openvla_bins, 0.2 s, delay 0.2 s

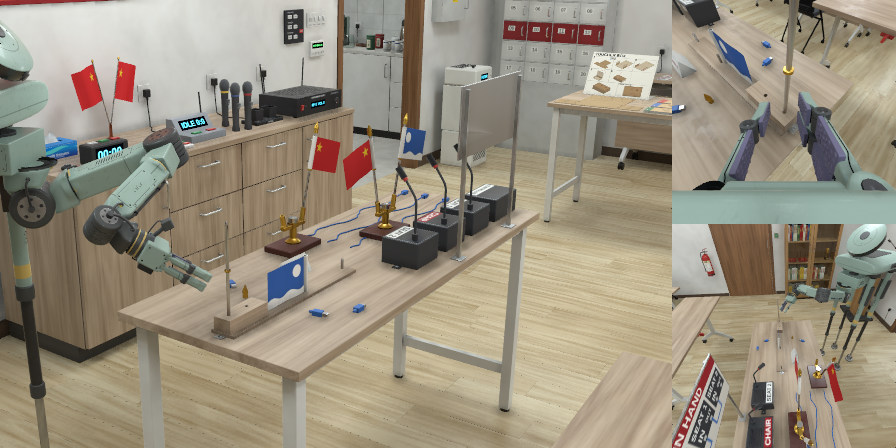R -311 119 1896, 82 48 32, 19 30 -93, 35. Base. Camera 1625, 1 -95 -31

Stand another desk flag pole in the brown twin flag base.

132 130 128 130 128 128 75 128 128 128
